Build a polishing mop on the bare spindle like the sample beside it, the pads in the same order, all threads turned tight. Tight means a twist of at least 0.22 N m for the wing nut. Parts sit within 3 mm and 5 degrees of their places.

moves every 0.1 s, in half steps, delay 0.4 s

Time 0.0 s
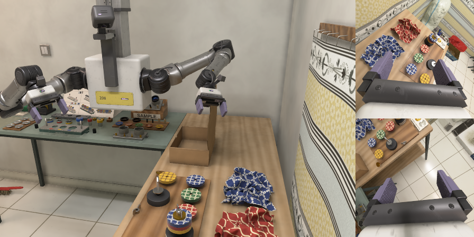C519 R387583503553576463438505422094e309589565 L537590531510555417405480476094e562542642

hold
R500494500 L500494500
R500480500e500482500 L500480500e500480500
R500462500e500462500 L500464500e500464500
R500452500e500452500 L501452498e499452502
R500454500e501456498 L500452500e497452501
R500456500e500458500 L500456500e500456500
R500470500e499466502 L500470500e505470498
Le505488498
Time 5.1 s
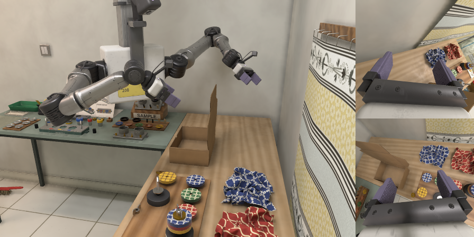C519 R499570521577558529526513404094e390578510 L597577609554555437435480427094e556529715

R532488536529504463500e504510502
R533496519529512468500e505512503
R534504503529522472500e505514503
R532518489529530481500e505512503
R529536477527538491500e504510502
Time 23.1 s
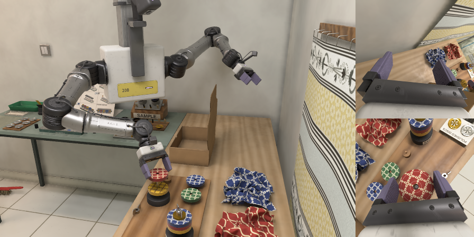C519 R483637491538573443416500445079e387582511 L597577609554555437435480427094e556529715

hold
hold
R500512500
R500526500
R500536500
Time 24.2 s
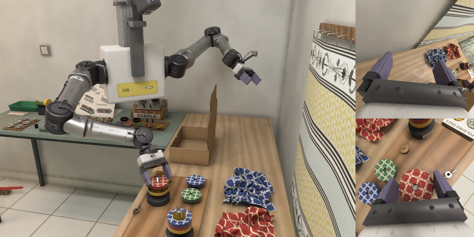C519 R483646491538573443416500445079e388587512 L597577609554555437435480427094e556529715

hold
hold
hold
hold
R500480500e501478494
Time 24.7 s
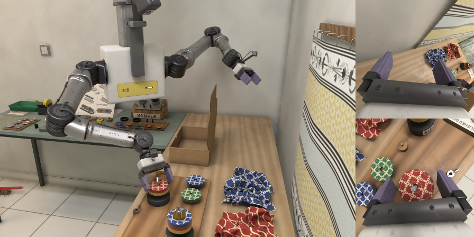C519 R483650492538573443416500445094e389589513 L597577609554555437435480427094e556529715

R502458501e500468491
R511438505500498500500
R523432516502496501500
R543432530502494501500
R560440541502492501500
R574452550502488501500
R580466555502486501500
R583490558500488500500
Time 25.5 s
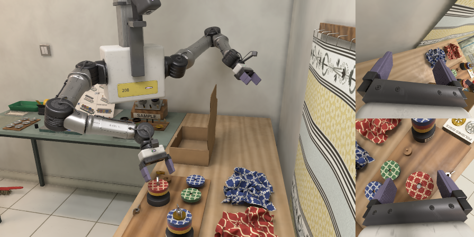C519 R486638493538573444417500444094e390582511 L596577609554555436435480427094e556529715

R581514558500488500500
R577538556502488501500
R571550550502490501500
R554556540502492501500
R538558527500494500500
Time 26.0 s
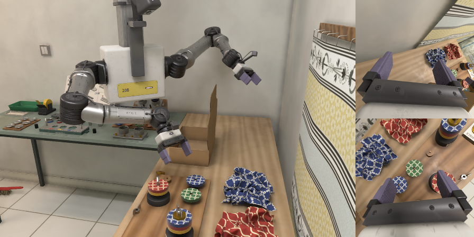C519 R504628506543574448423500436094e406577511 L597577609555555437435480427094e556529715

R518550513
R506540505
R500522500
R500508500
hold
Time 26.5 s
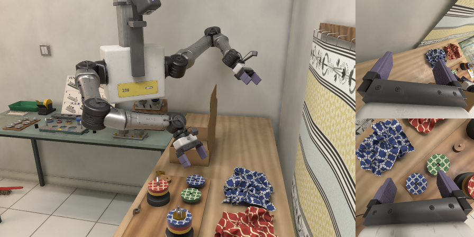C519 R521640517546575453429500430094e423586517 L597577609555555437435481427094e556529715

hold
hold
R500518500
R500538500
R499554502
R500558500
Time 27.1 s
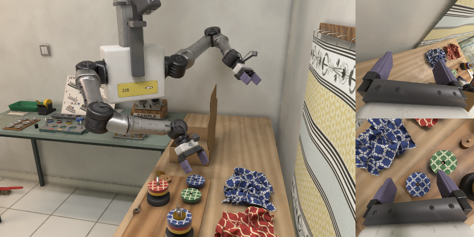C519 R522646518547575453429500430094e424589519 L597577609554555437435480427094e556529715

R500550500
R500536500
R500520500
hold
R500500500
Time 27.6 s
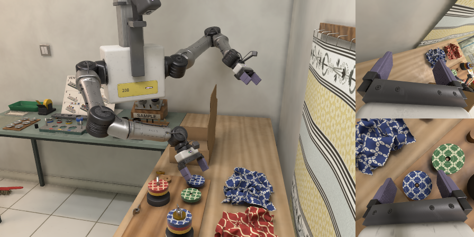C519 R522654518547575453429500430094e425595521 L597577609554555437435480427094e556529715

R500498500500500500479
hold
hold
hold
hold
hold
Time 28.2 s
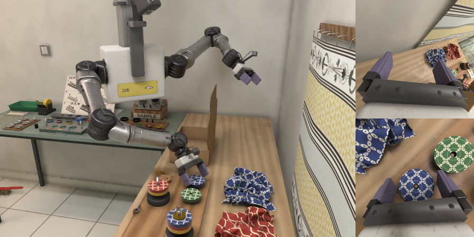C519 R522661518547575453429500430094e425598523 L597577609554555437435480427094e556529715

hold
R500500500500500500492
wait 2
R498478499
R495452497
R482428487
R464420473
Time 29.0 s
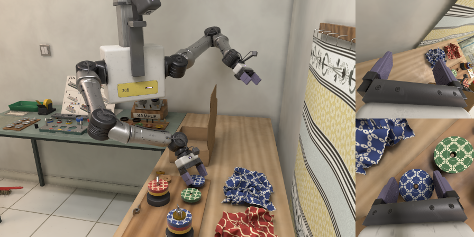C519 R522660518547575453429500430079e425598523 L597577609554555437435480427094e556529715

R444418459
R433426451
R424438447
R418450444
R414464440
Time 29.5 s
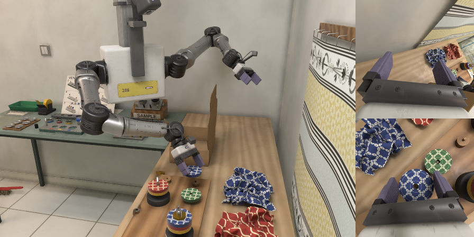C519 R516645515547575453429500430079e420590518 L597577609554555436435480427094e556529715

R414478440
R424494447
R438506458
R462520473
R482528487499500502500
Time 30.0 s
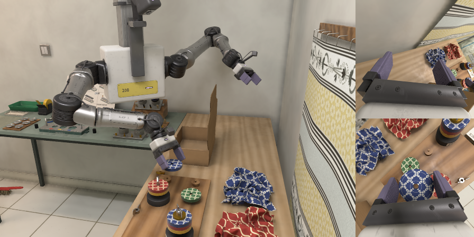C519 R495631500547575453429500430079e398578510 L597577609554555436434480427094e556529715

R495522497
R498508499
hold
hold
hold
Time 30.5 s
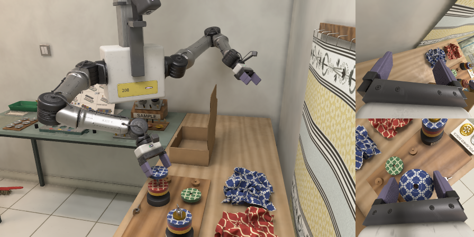C519 R484634492547575453429500430079e384577510 L596577609554555437435480427094e556529715

R502502501
R502506501
R500510500
R500512500
R500512500
R500512500
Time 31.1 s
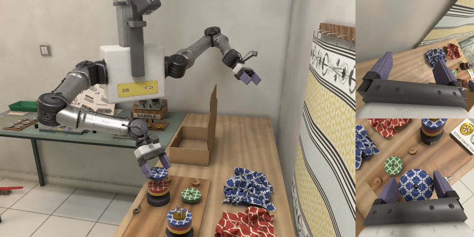C519 R484635492546575453429500430079e384578510 L597577609554555437435480427094e556529715

R500512500
hold
hold
hold
R500514500
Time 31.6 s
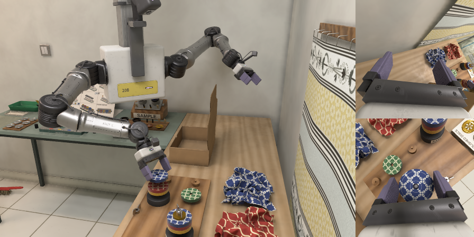C519 R484638492546575453429500430079e384579511 L597577609554555437435480427094e556529715

R500530500
R499536502
R500530500500500500515
R500518500
hold
